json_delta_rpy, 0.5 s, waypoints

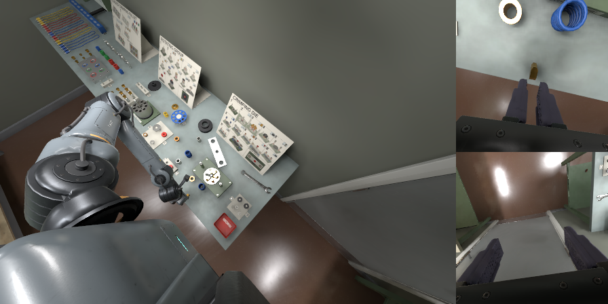R 355 -504 611, 0 0 -100, 0 100 0, 94. L 80 264 74, 0 1 -100, 6 -100 -1, 18. Base. Head 45 69. Camera 200 39 931, 26 26 -93, 71 -71 0

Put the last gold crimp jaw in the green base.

{"right": {"position": {"x": 0.0, "y": 0.0, "z": 0.1}}, "left": {"position": {"x": 0.9, "y": -1.0, "z": -43.6}, "rotation": {"roll": 0.1, "pitch": 0.0, "yaw": -0.4}}, "base": {"forward": -0.1, "left": -0.1, "turn_left": 0.0}, "head": {"pan": -0.1, "tilt": 0.0}}
